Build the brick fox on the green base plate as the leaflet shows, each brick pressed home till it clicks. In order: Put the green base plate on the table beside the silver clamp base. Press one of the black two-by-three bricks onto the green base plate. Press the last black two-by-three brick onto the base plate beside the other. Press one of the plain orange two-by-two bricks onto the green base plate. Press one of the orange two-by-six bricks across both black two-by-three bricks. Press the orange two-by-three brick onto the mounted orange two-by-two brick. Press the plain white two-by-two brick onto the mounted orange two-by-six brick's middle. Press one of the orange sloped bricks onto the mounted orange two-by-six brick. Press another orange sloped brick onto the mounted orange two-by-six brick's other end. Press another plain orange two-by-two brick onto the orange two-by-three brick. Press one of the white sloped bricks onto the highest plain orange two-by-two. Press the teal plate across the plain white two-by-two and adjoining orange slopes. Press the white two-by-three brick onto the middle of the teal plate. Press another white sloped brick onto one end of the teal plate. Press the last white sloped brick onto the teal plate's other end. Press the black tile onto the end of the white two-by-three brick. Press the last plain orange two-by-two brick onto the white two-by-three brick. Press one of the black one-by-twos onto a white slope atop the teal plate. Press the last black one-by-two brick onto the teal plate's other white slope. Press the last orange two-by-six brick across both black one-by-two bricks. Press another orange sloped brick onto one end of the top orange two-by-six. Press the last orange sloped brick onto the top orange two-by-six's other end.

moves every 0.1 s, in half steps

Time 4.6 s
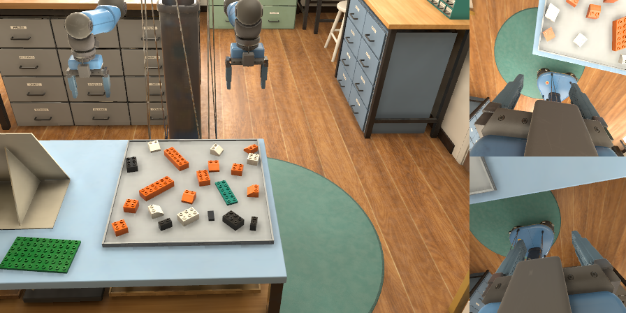C537 R392679571500600500400500492094e398635650 L516661556500600500400500492094e510626633

R500502500 L500502500
B501499503
B505498511
B511496521
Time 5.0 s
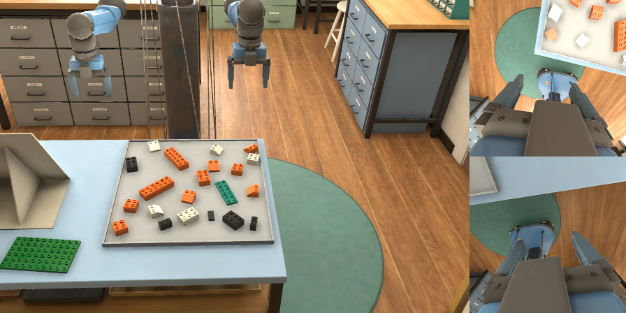C537 R394679569500600500401500490094e398635648 L518660557500600500400500490094e510626633

B516495531
B521493541
B525492549
B529491556
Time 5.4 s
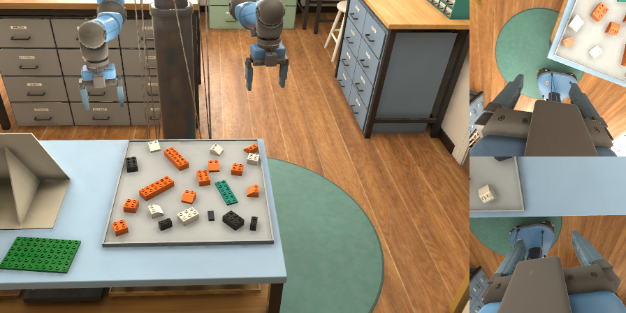C537 R409679552500600500403500477094e401635633 L533661556500600500403500477094e515626631

B531491561
B533490565
B534489568
B534489568
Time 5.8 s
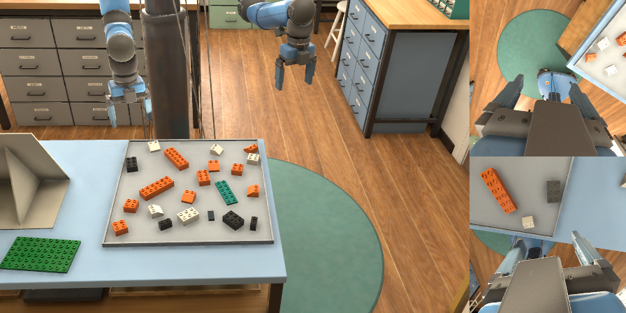C537 R435679531500600500410500457094e411635609 L556661561500600500409500458094e522626630

B534490566
B532491563
B530491559
B527491553
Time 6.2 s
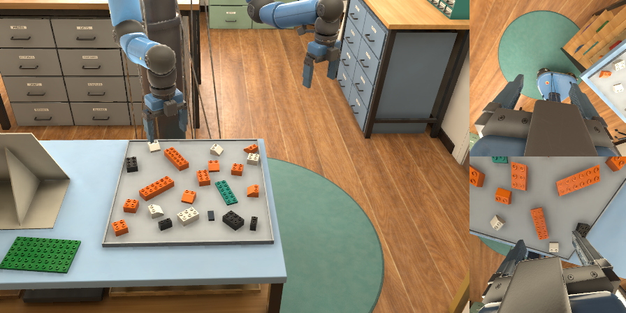C537 R463680516500600500419500441094e424635588 L576661568500600500419500441094e530626630

B523492545
B518494536
B513496527
B508497517
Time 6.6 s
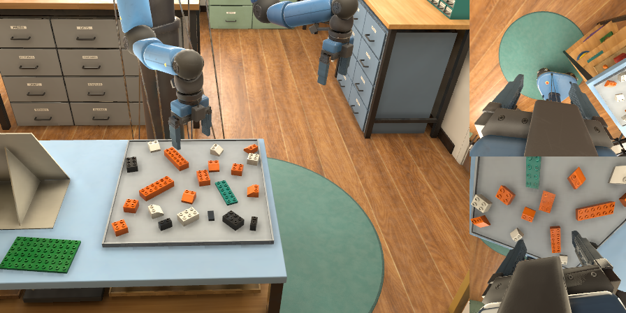C537 R479680510500600500426500433094e434635577 L586661574500600500425500433094e534626631

hold
hold
hold
hold
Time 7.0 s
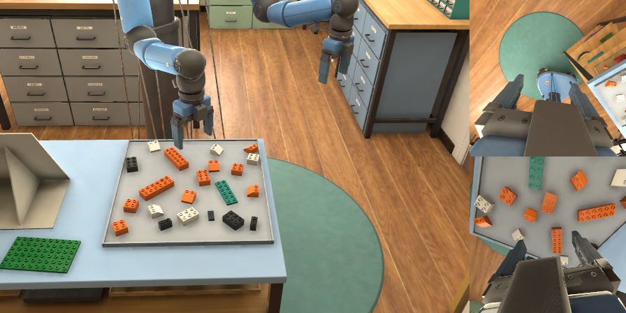C537 R479679511500600500426500433094e435635576 L586661575500600500426500433094e535626631

hold
hold
hold
hold
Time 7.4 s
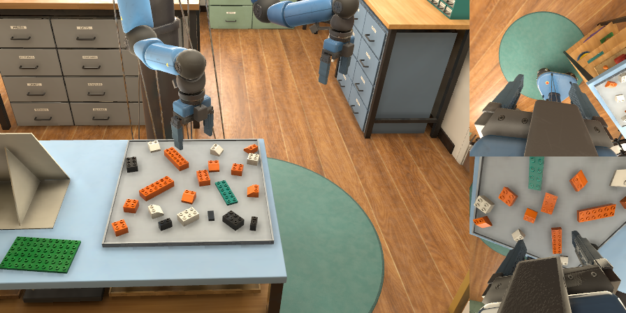C537 R479679510500600500426500433094e435635576 L586661574500600500426500433094e534626631

R494486495
R484468484500498500500
R469456463500492500500
R455452446500488500500
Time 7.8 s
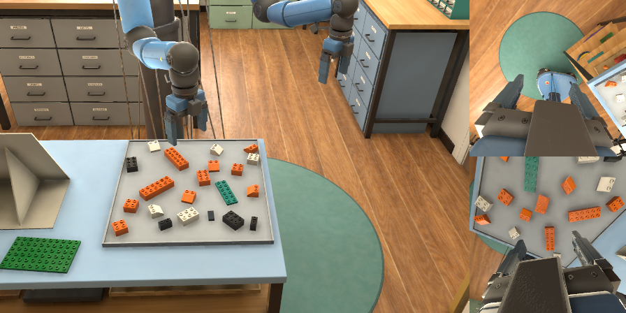C537 R474672505500600500429500430094e436634574 L586661575500600500426500433094e535626631

R445460434500486500500
R439472426500482500500
R437480422498478501500
R434484422498478501500
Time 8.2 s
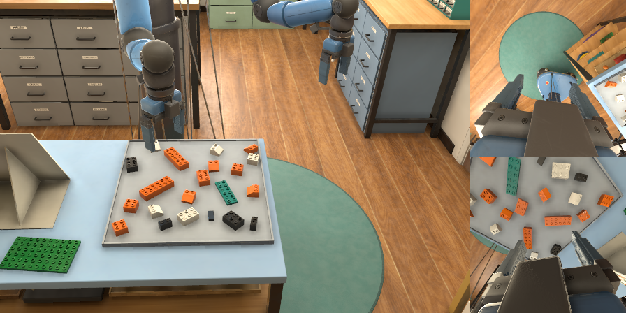C537 R461665488501600500440500420094e436632563 L586661574500600500426500433094e535626631

R434480422498478501500
R437472422496476501500
R438466424494476502500
R439462426494476502500
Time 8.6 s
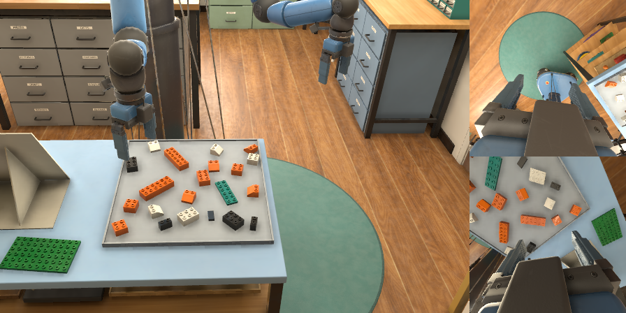C537 R446658471501600498455498411094e434627550 L586661575500600500426500433094e535626631

R440462427497476502500
R439464426501476502500
R438460428503476501500
R440456430503478501500
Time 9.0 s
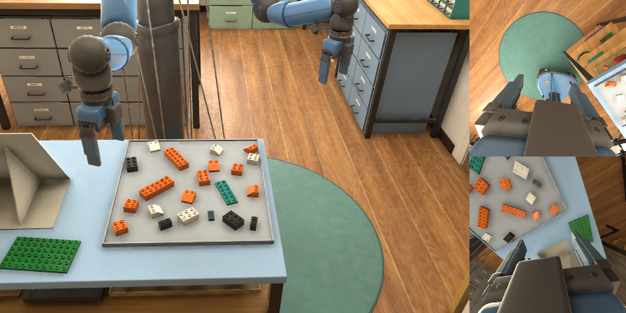C537 R433649455501600499473499404094e430617534 L586661575500600500426500433094e535626631

R445448434501480502500
R446442435501482502500
R447444437501484502500
R446452435500484500500
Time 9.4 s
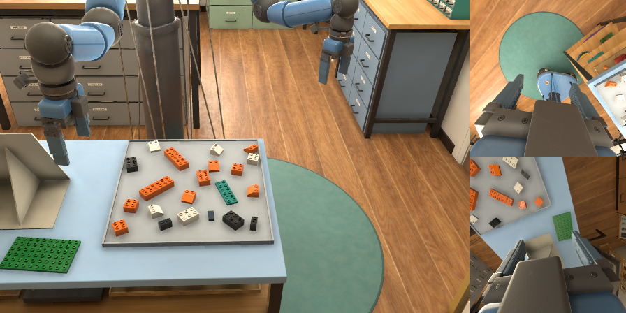C537 R421637441500600501486501401094e425603519 L586661575500600500426500433094e534626631

R443466432500486500500
R443480432498488501500
R456500450
R474514469
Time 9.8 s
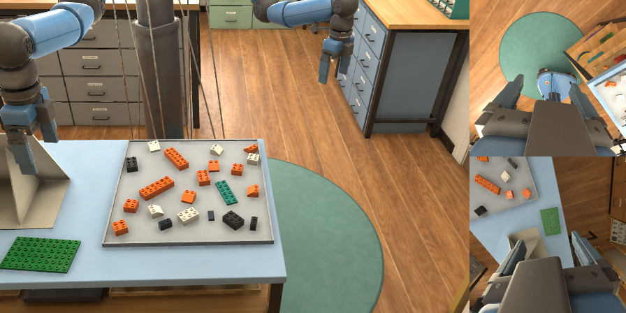C537 R410634428500600501494501400094e419585508 L586661574500600500426500433094e535626631

R488514486
hold
hold
hold
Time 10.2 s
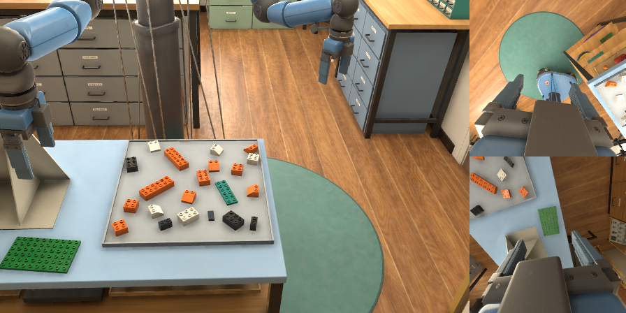C537 R409635427500600500493500400094e418582507 L586661575500600500426500433094e534626631

hold
R502504499
R503506498
hold
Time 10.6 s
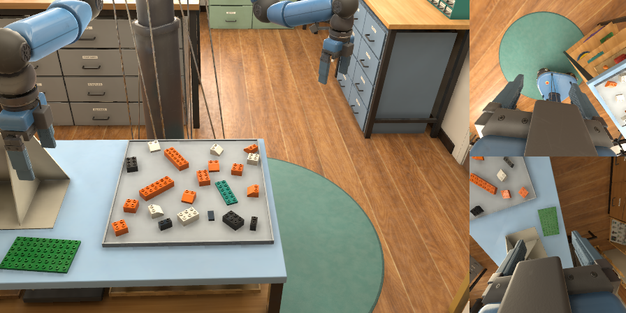C537 R410636427500600500493500400094e418582506 L586661574500600500426500433094e535626631

hold
hold
R500502500 L500504500
R500510500e499506498 L500510500e502508499
R500520500e499516498 L500520500e502518499
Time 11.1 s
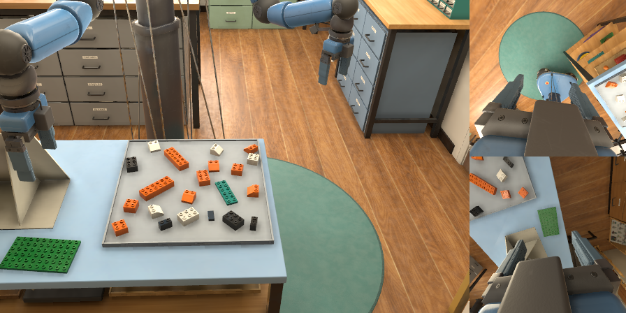C537 R410637427500600500493500400094e418583506 L586662575500600500426500433094e535627631

R500530500e499526498 L500530500e502528499
R499536498e499532498 L500536500e502534499
R499546498e499538498 L500544500e502540499
R500552500e499540498 L500552500e500542500
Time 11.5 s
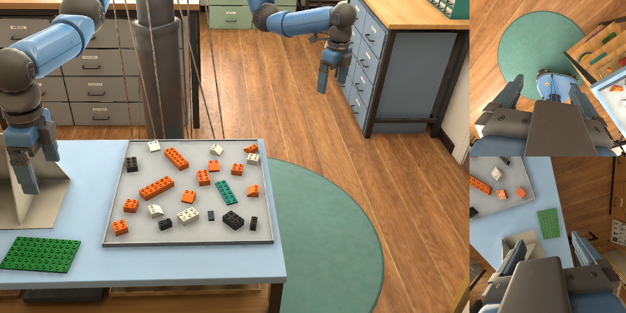C537 R410646427500600500493500400094e418590506 L586671574500600500426500433094e534635631

R500552500e500540500 L500554500e500540500
R500546500e500538500 L498546501e502540499
R500542500e499538498 L498542501e502540499
R500540500e500540500 L500542500e502540499
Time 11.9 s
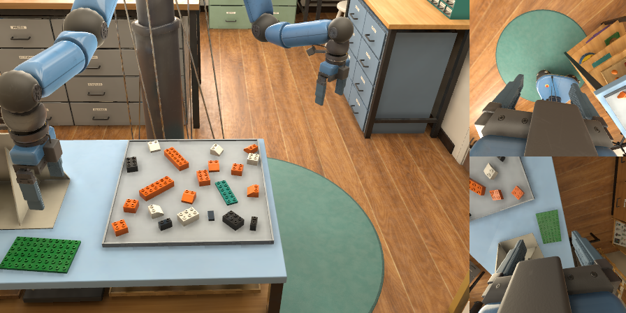C537 R410656427500600500493500400094e418599506 L586681575500600500426500433094e534644632

R500542500e500540500 L501544502e502540499
R500542500e499538498 L501540502e503538498
R500542500e499538498 L500542500e502538499
R500540500e499538498 L500542500e503538498
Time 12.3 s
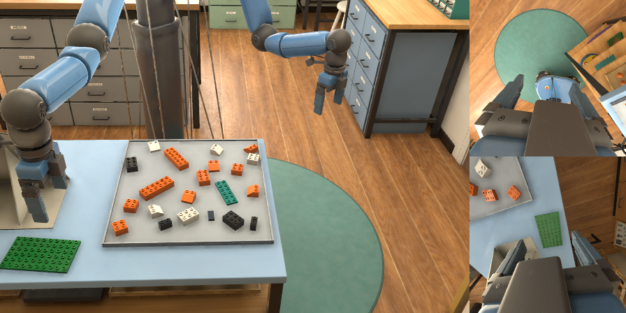C537 R410665427500600500493500400094e418608506 L586690575500600500426500433094e534653632

R500542500e499538498 L500542500e502538499
R500542500e499538498 L500540500e502538499
R500540500e499538498 L500540500e503538498
R500540500e499538498 L500542500e502538499
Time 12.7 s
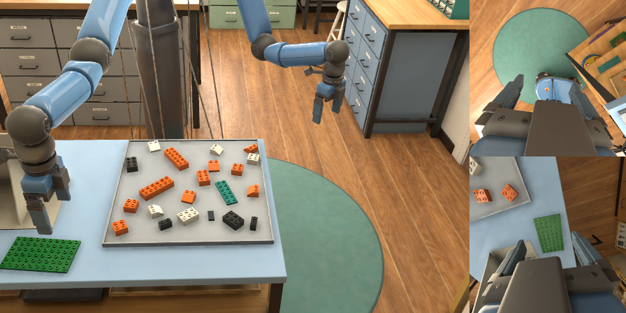C537 R410672427500600500493500400094e418617506 L586698575500600500426500433094e534662632

R500540500e499536498 L500540500e502538499
R498540501e499536498 L500540500e502538499
R497538499e499536498 L500538500e503538498
R499542498e499538498 L500542500e502540499
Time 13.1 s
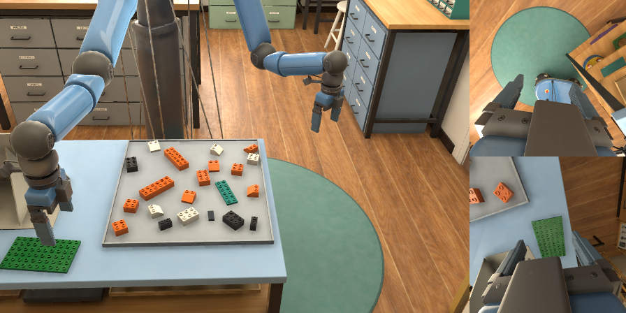C537 R410682427500600500493500400094e418626506 L586707575500600500426500433094e534670632

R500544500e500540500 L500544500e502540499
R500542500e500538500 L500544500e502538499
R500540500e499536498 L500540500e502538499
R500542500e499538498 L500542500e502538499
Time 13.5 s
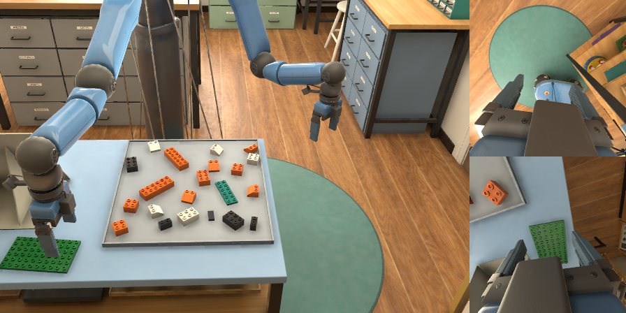C537 R410691427500600500493500400094e418635506 L586716574500600500426500433094e534679632

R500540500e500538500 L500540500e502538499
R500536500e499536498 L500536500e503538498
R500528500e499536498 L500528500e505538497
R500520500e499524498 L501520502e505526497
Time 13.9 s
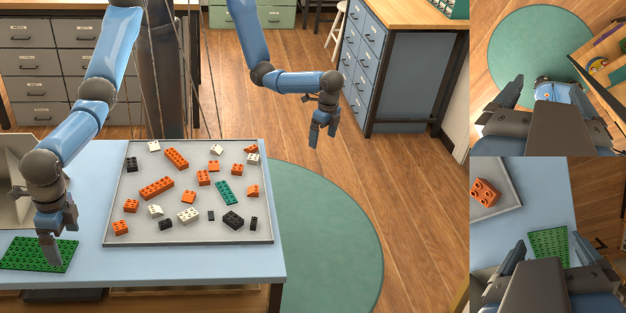C537 R410698427500600500493500400094e418644506 L586723574500600500426500433094e534688631

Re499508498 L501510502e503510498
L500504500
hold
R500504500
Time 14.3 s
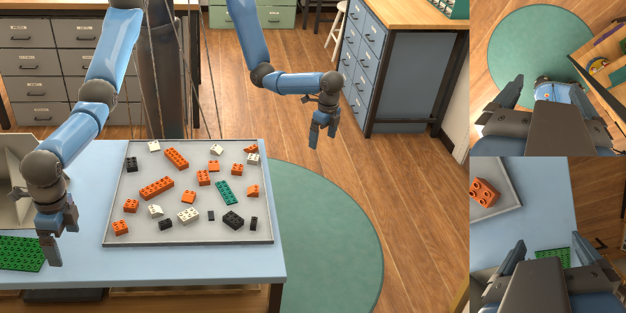C537 R410698427500600500493500400094e418645506 L586724575500600500426500433094e535689631

hold
hold
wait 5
R497502499500500500460
R485504503501500509460
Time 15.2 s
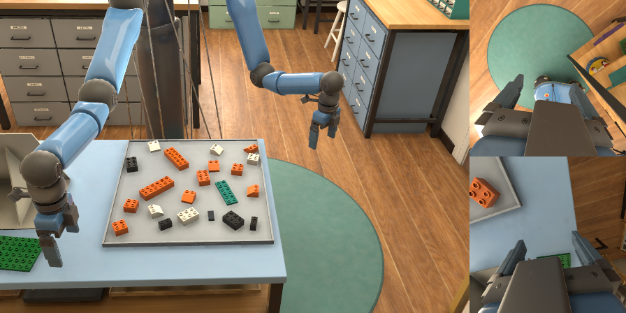C537 R410698427500600500493500400094e418645506 L586724575500600500426500433094e535689631

R468506507501500519460
R456506511502500528500
R445508511504502534500
R441508514503502537460
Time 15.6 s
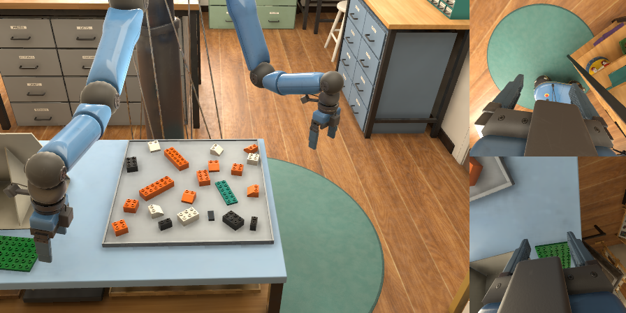C537 R400699429481598502492500400068e419647507 L586724575500600500426500433094e535689631

R443508513502502538470
R449506511502502535500
R455506509503500529500
R466506507502500520500
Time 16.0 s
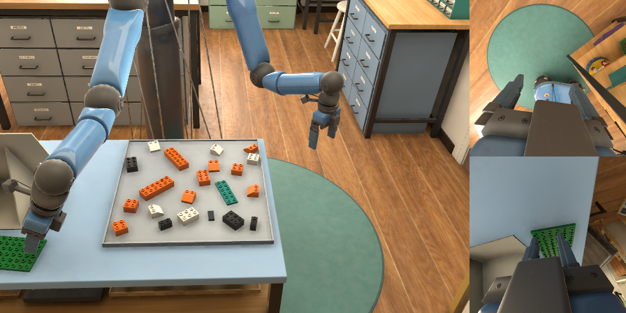C537 R389700431457590504491500400038e421651509 L586724575500600500426500433094e535689631

R479504505500500514500
R488504504
R496504501501500504500
hold
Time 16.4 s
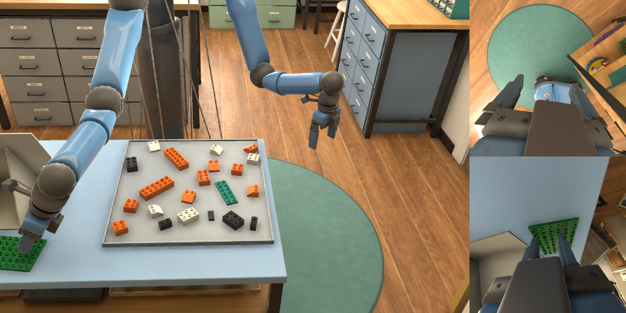C537 R386701432450587504491500400038e421652509 L586724575500600500426500433094e535689631

R500502500500500500500
hold
R500502500
R500502500
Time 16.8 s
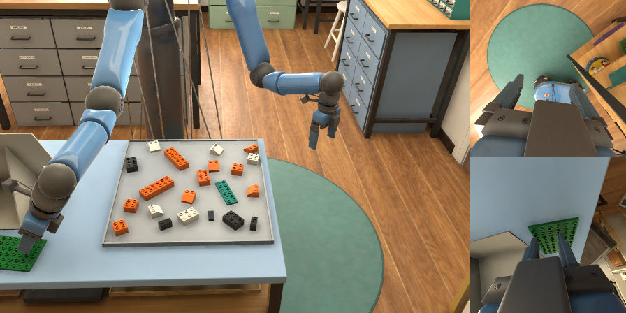C537 R386701432450587504491500400038e421652509 L586724575500600500426500433094e535689631

R500510500
R500516500
R502516499
R503512501
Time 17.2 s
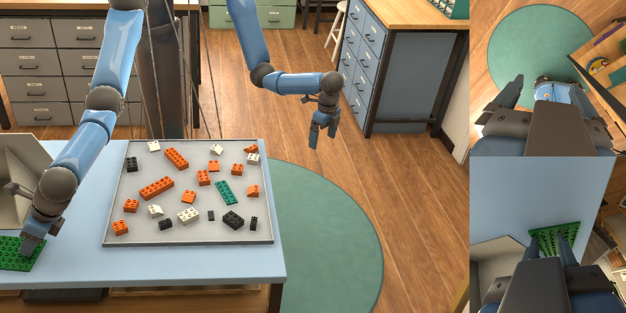C537 R386703432450587504491500400038e421652509 L586724575500600500426500433094e535689631

R506506501
R510504500
R520502501500498500500
R533502502
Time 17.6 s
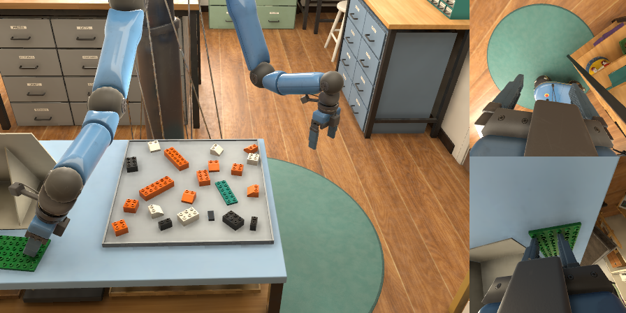C537 R389704433450587504492500400038e422653510 L586724575500600500426500433094e535689631

R546502500500496500500
R556502500500496500500
R561502504500496500500
R561502504500494500500
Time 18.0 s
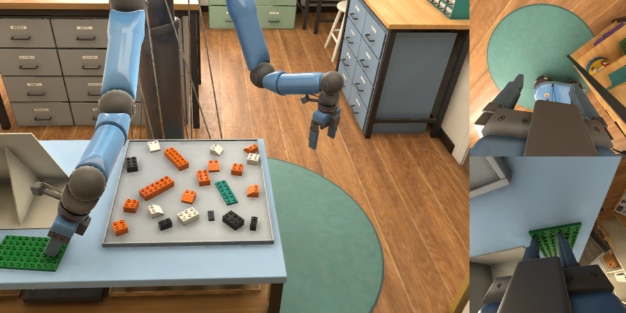C537 R402704433450587502495500400038e428656511 L586724575500600500426500433094e535689631

R556502503
R547504501500498500500
R533504502500498500500
R521502502502498499500
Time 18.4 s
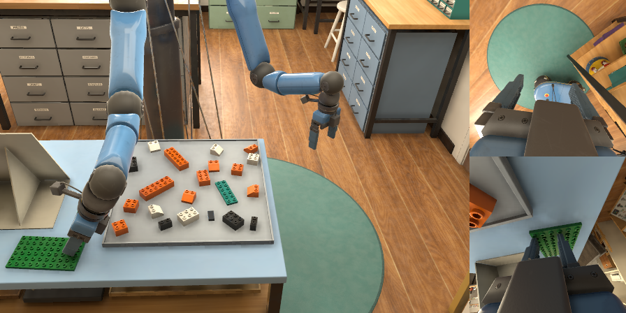C537 R411704434450586501498500400038e433657512 L586724575500600500426500433094e535689631

R510494500
R501486497501500497540
R497484495498500487540
R495488493497500475540
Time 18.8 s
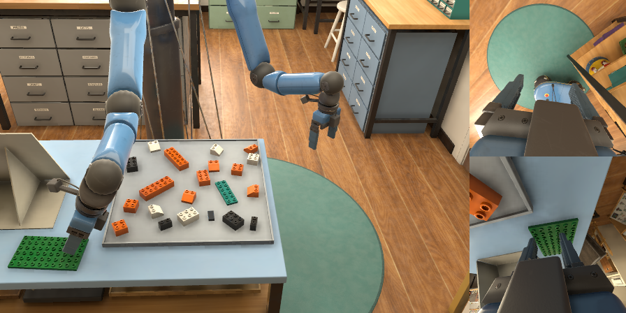C537 R411701433456590501498500400054e433656512 L586724574500600500426500433094e535689631

R495494493500500468540
R496494491499500464533
R495496489498500462500
R496498491499500464500
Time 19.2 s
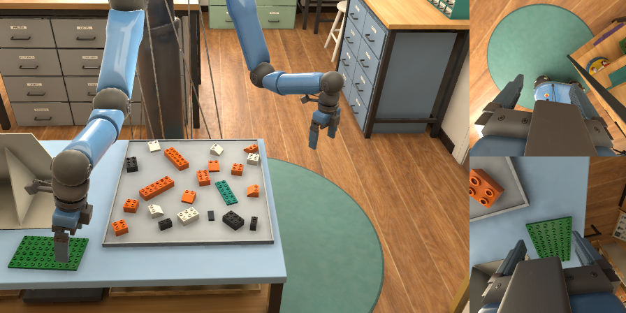C537 R410699431482598500498500400094e425654510 L586724575500600500426500433094e535689631

R497500492500500468500
R497500492500500471500
R499502496499500481500
R501502497499500491500
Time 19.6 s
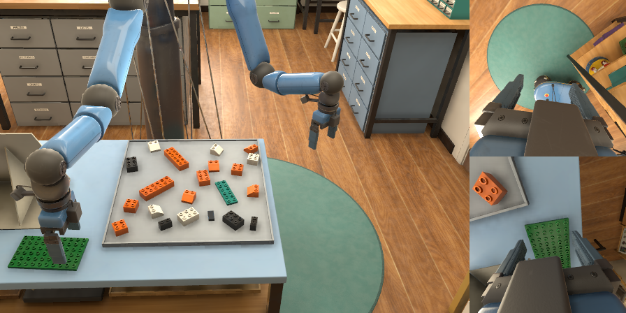C537 R410699430499600500498500400094e419650509 L586724575500600500426500433094e535689631

hold
hold
hold
R499512498500502500500
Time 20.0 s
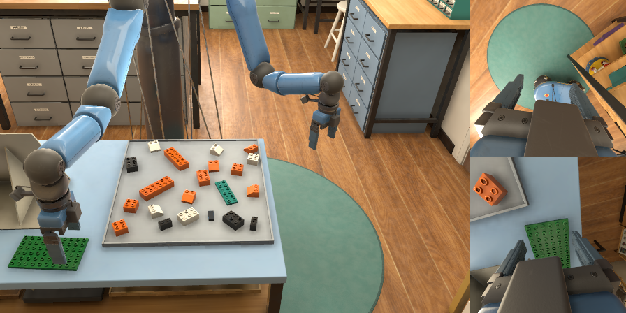C537 R410699429500600500498500400094e419650509 L586724575500600500426500433094e535689631

R501522497
R501524497500502500500
R499522498
R500518500
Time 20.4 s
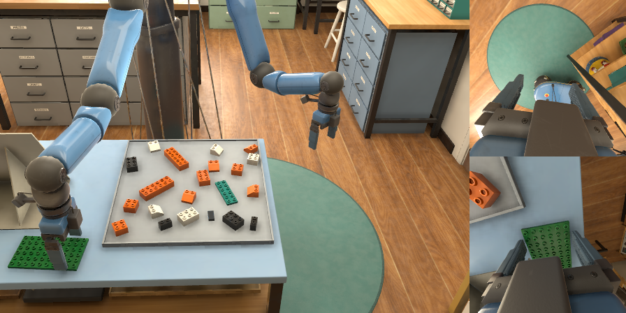C537 R410704429500600500497500400094e419650509 L586724574500600500426500433094e535689631

R500516500
R500510500
R500506500
R500504500500500500483
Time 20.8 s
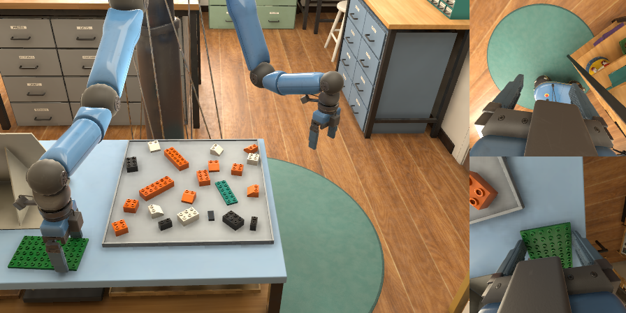C537 R410706429500600500497500400094e419650509 L586724575500600500426500433094e535689631

hold
hold
hold
hold
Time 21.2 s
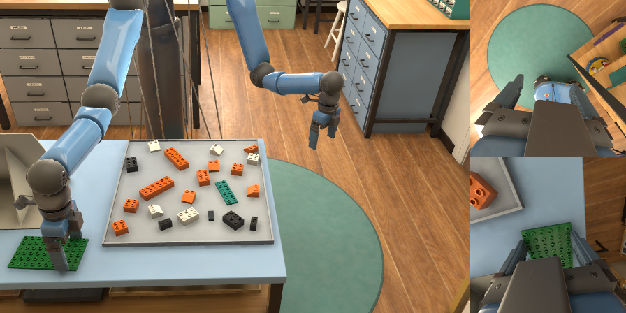C537 R410706429500600500497500400089e419650509 L586724575500600500426500433094e535689631

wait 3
R500500500 L500498500
R500492500e500488500 L500490500e502488499
R499480498e499474498 L500480500e502474499
R499466498e499462498 L500470500e502464499
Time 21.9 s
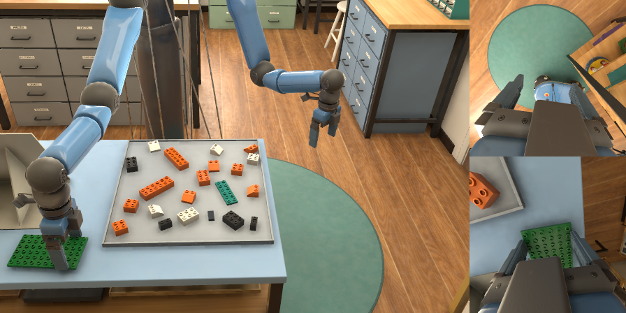C537 R410703429500600500497500400089e419647509 L586721574500600500426500433094e535687631

R498456501e499460498 L499460503e503460498
R500448500e499458498 L501450502e504456495
R500456500e499458498 L500454500e505458497
R500462500e499458498 L500462500e503460498
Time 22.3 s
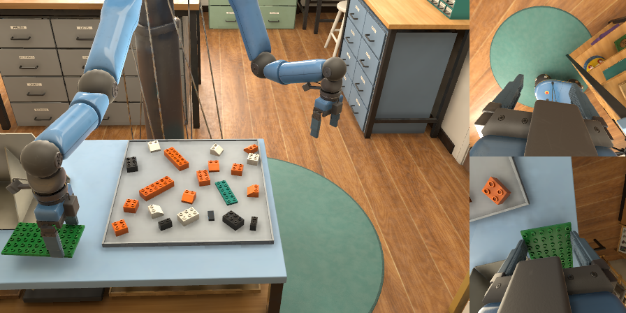C537 R410693429500600500496500400089e419638509 L586711575500600500426500433094e535678631

R500466500e500460500 L498468501e502460499
R500464500e500460500 L498466501e502460499
R500462500e500458500 L500462500e502458499
R500460500e499456498 L500460500e503456498
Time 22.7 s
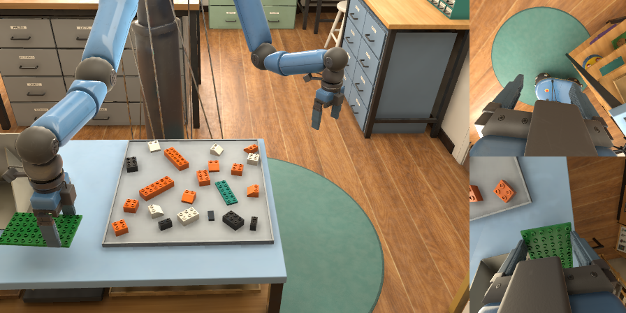C537 R410684429500600500497500400089e419630509 L586702575500600500426500433094e535669631

R500460500e499456498 L500460500e503456498
R500460500e499458498 L500462500e502458499
R500462500e499458498 L500462500e502458499
R500464500e499458498 L501464502e502458499
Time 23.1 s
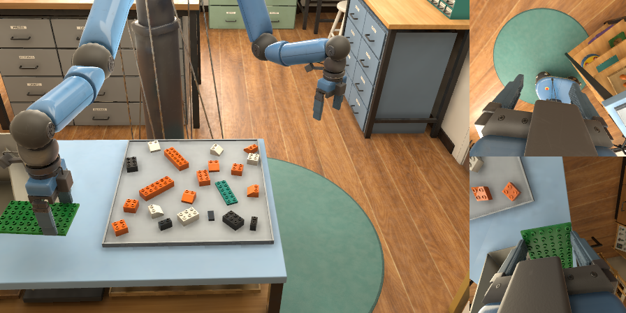C537 R410675429500600500497500400089e419621509 L586693574500600500426500433094e535660631

R500462500e499458498 L501464502e502458499
R500460500e499458498 L498462501e502458499
R500460500e499458498 L500460500e502458499
R498462501e499458498 L500464500e502458499
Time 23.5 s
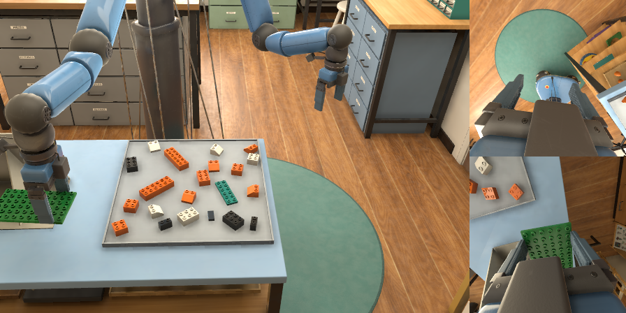C537 R410666429500600500497500400089e419612509 L586684575500600500426500433094e535651631

R498470501e500458500 L500472500e500458500
R500482500e500466500 L500482500e500468500
hold
hold
